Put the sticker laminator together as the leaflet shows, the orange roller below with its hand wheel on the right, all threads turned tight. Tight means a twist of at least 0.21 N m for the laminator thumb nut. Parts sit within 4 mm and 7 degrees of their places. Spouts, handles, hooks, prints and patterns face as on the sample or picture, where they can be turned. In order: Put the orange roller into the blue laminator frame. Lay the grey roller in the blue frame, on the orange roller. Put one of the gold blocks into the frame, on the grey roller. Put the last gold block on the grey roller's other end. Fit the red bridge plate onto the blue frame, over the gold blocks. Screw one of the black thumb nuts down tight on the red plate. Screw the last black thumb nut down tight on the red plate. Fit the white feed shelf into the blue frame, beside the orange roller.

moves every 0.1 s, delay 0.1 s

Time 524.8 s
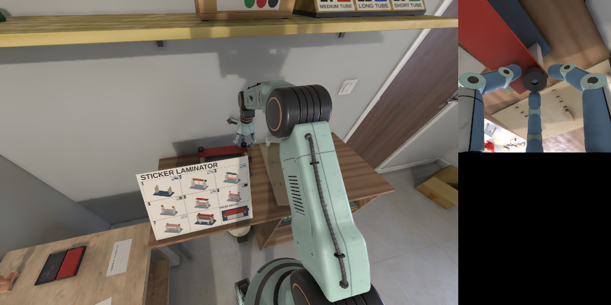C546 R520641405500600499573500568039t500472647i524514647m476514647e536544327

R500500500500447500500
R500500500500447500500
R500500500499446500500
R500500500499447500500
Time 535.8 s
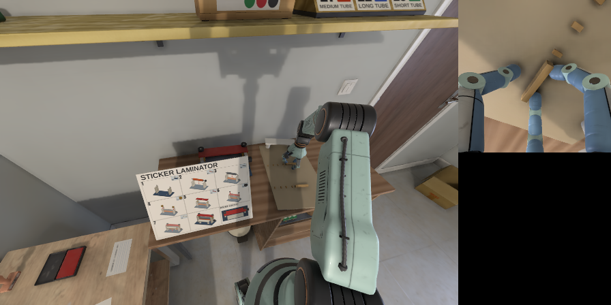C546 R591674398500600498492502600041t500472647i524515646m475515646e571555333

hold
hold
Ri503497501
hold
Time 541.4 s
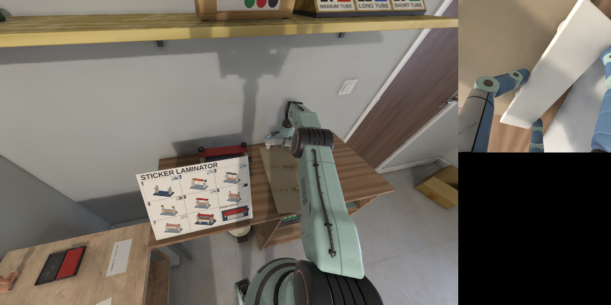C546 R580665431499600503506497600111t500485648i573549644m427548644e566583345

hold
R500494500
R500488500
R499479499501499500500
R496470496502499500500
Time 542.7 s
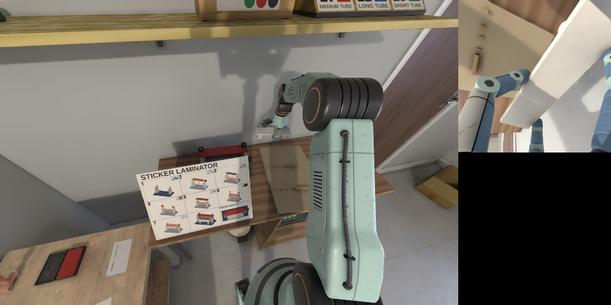C546 R555629414499598522498478598111t500485648i573550643m427548644e551532318

R454484469502496501500
R454488469500496502500
R453493470498496502500
R453497470497496501500
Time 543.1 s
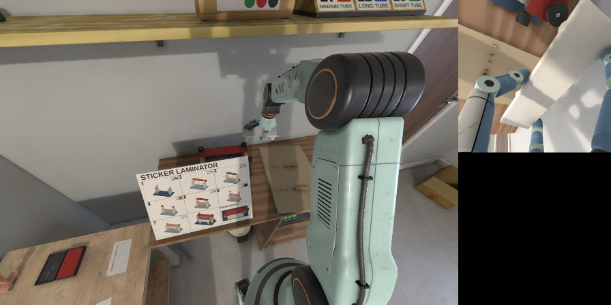C546 R535623400496597524494476597111t500485648i573550643m427548644e544523306

R452502470496496501500
R453506470495496501500
R454512470494497500500
R454517471494497499500
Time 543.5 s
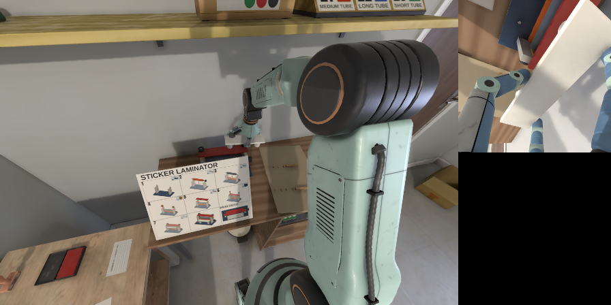C546 R514624387495598518488481597111t500485648i573550643m427548644e537521301

R458526473495497499500
R466533479495498499500
R477537486496499499500
R489535493
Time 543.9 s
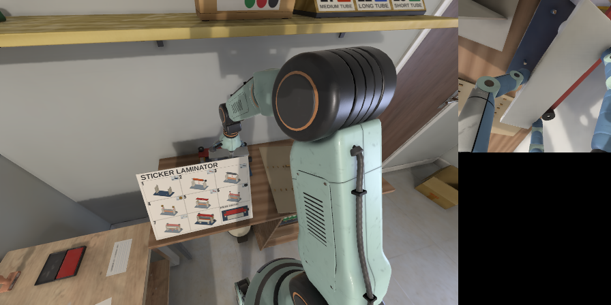C546 R497637375497599510484489598111t500485648i573550643m427548644e529525305

R497531498
R500527499
R500523501502499501500
R499518503505499501500
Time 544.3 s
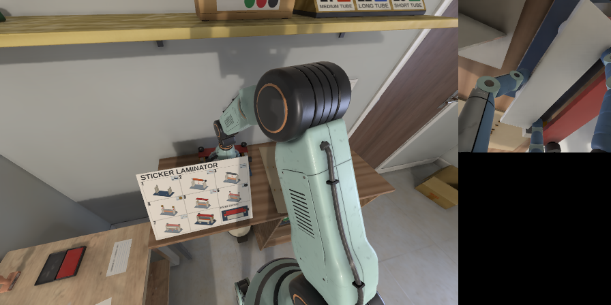C546 R496651374497599510484490598111t500485648i573550643m427548644e526530310

R500514503505500501500
R500510502505500501500
hold
R500501500
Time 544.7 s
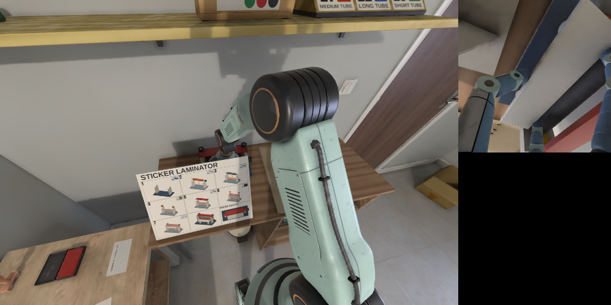C546 R495657376496598517484483597111t500485648i573550643m427548644e525531311

hold
hold
R501502499502500499500
R501504499504500499500
R500505500
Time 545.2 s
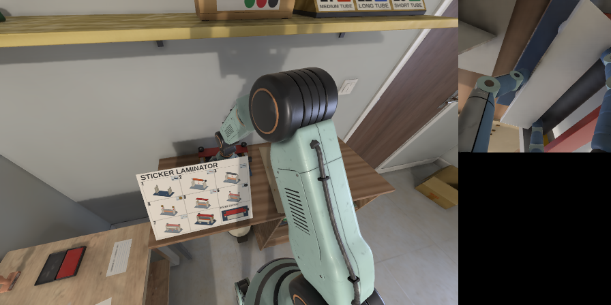C546 R496658376497598519483481597111t500485648i573550643m427548644e525531311

R500505500
R500505501
R500504501
R500502500
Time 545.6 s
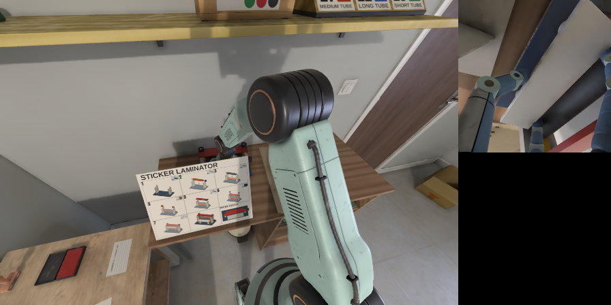C546 R496660376497598520483479596111t500485648i573550643m427548644e524532312

hold
hold
hold
R500501501499500500500
R499503501497500500500
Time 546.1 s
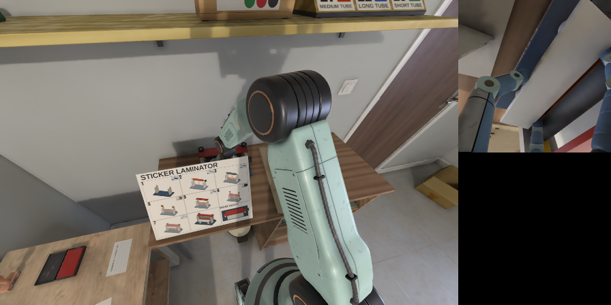C546 R496660376497598520483479596111t500485648i573550643m427548644e524533313

R499505501497501499500
R499505502498501499500
R500505501498500500500
R500504501498500500500
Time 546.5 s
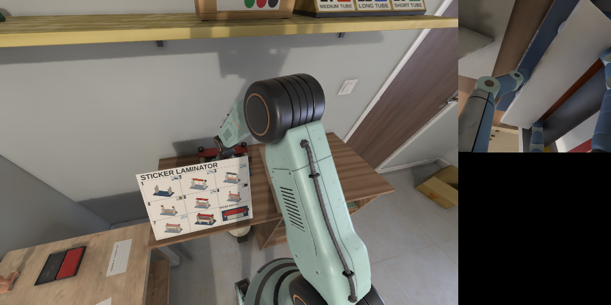C546 R495663376498599516484484597111t500486648i573550643m427549644e523535315

R500502501
hold
hold
Rt500489500i503491501m497493501
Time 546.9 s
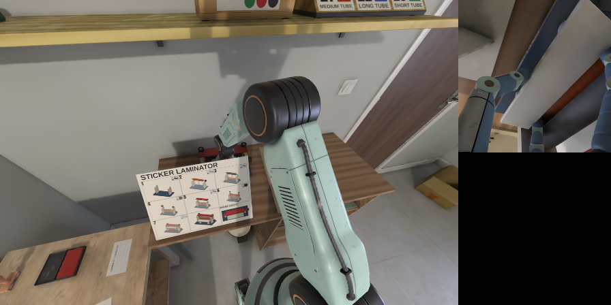C546 R495664377498599515484485598111t500486648i573550643m427548644e523536316

Rt500487498i505485502m495488501
Rt500488496i505483502m493484501
Rt500487496i505483501m494484500
Rt500480499i504484500m495486500
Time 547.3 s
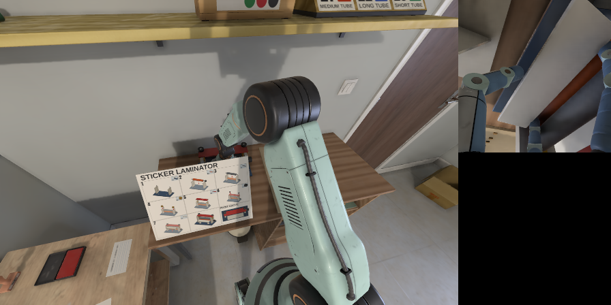C546 R495663377497599515484485597117t500473645i575542645m424542645e523536315

Rt500485502i504487499m496489499
Rt500493503i504492499m497494499
hold
hold
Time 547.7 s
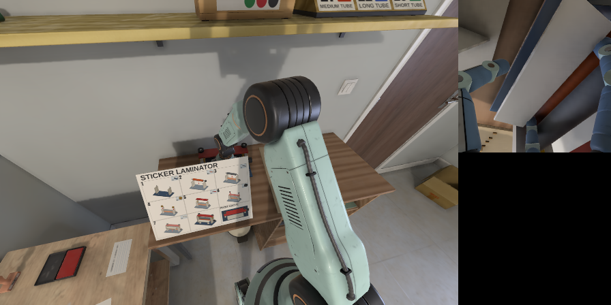C546 R495663377497599515484484597125t500457647i575537645m424537645e523536315

hold
hold
hold
Rt500505499i510506494m490506494
Ri516510489m484510489
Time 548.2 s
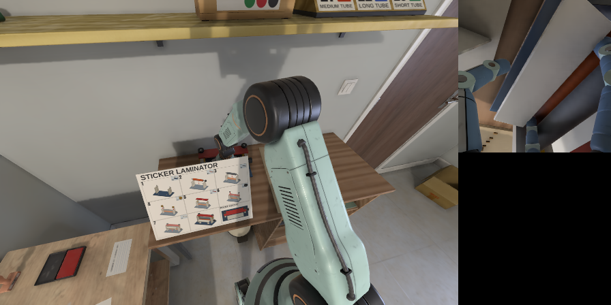C546 R495663377497599515484485598125t500458647i576538645m423538645e523536315

Ri519512486m481511486
Ri516509487m484510487
Ri510507491m490507491
Ri504504496m496505496
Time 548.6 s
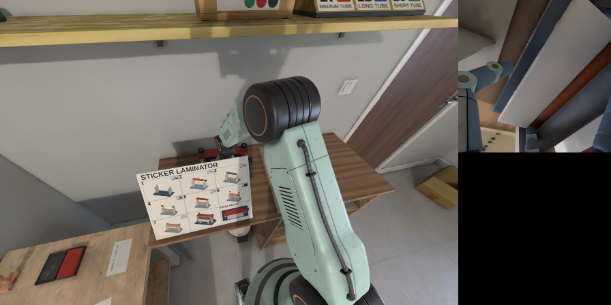C546 R495664376498599514484485598142t500462646i591545635m409545635e523536316

Rt500501499i500503499m499504498
hold
hold
R500498500499500500500
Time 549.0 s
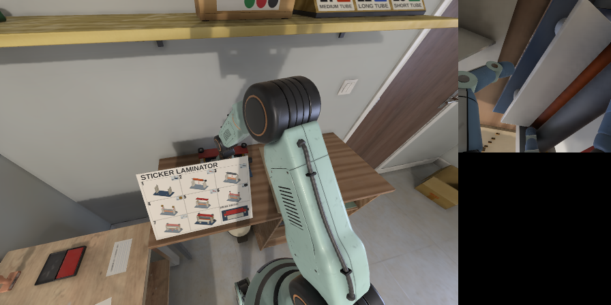C546 R495664376498599514484485598142t500463645i591545635m409545635e523536316

R500497497498500500500
R500495495497500500500t500501500i501503499m498504498
R500494494496500499500i503503497m497503497
R501492494496499499500
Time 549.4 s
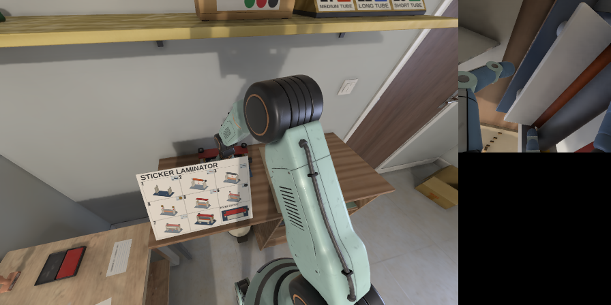C546 R495662374498599510484490598142t500464645i592549634m407549633e523535315

R501489495496499499500
R501484496497500500500t500502499
R500479497498500500500t500504497
R501474498
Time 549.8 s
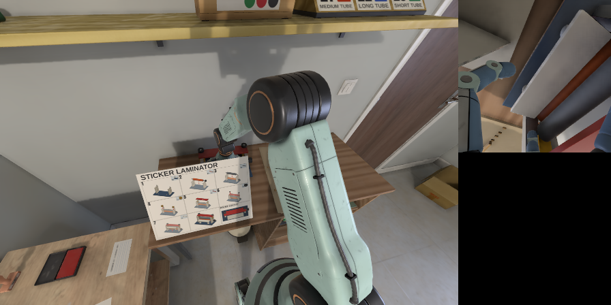C546 R496655372499600506483494598142t500466644i594550632m406550632e525532312

R501470500t500503497
R501467501t500502497
R502465503501501500500t500502497
R505463509503501500500
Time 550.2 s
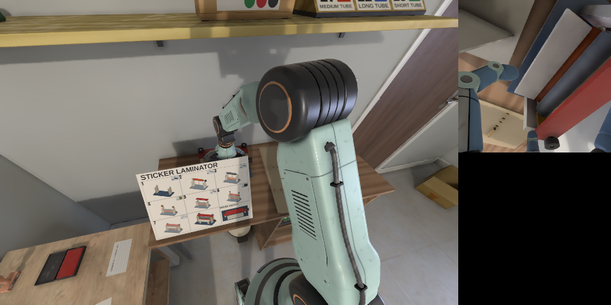C546 R496641373499600507484493598142t500470640i594550632m406550632e528526305

R508460513505500500500t500500501
R509460515506500501500
R508464515505500501500t500499501
R506474511504500500500t500501499
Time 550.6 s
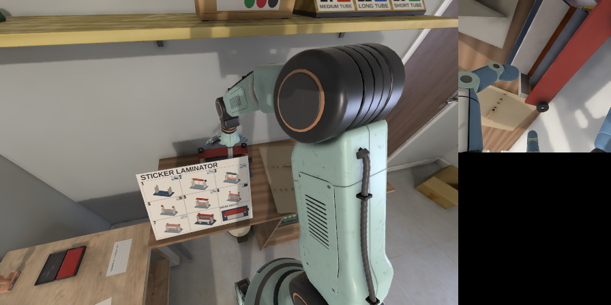C546 R500624379497599514484486598142t500470641i594550632m406550632e533521299

R503484507503500500500
R502493503t500499500
R501498501t500498501
Rt500499501
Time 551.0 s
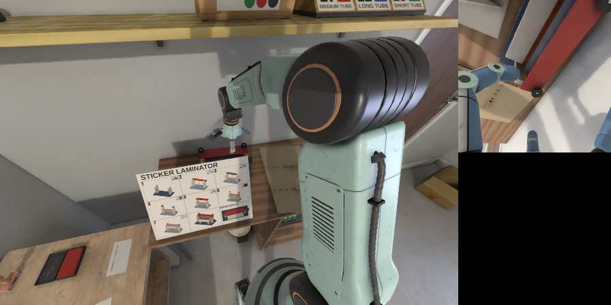C546 R501619381497599517484483597142t500469641i594550632m406550632e534520298

Rt500501499
hold
Rt500501500
hold
Rt500501499
hold
Rt500499500
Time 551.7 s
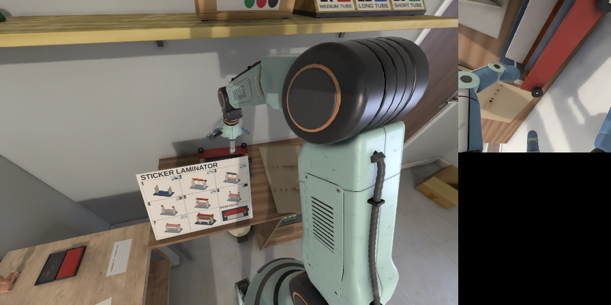C546 R501619381497599517484483597142t500471639i594550632m406550632e534520298

hold
Rt500498502
hold
Rt500501500
Rt500501499
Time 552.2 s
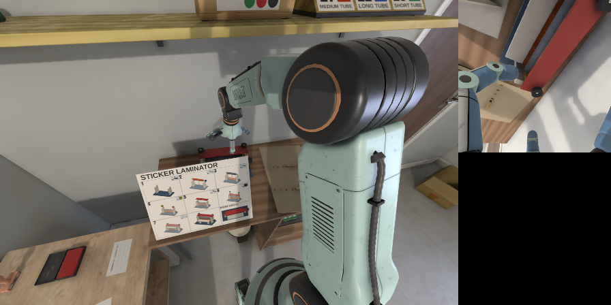C546 R501619381497599517484483597142t500469641i594550632m406550632e534520298

Rt500499500
Rt500499500
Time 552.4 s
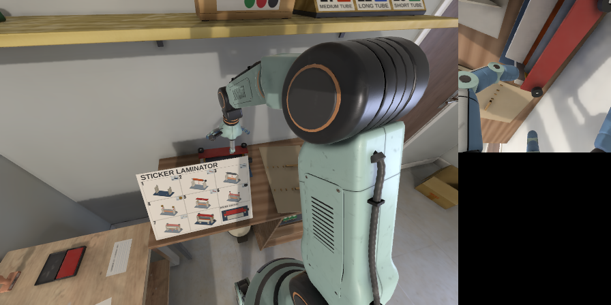C546 R501619381497599517484483597142t500470640i594550632m406550632e534520298

Rt500501499
hold
Rt500501500
Rt500499501
hold
Rt500501499
Rt500501499
hold
Rt500499501
hold
Rt500500499
Rt500500499
Rt500499500
Rt500499501
hold
Rt500501499
Rt500501499
done
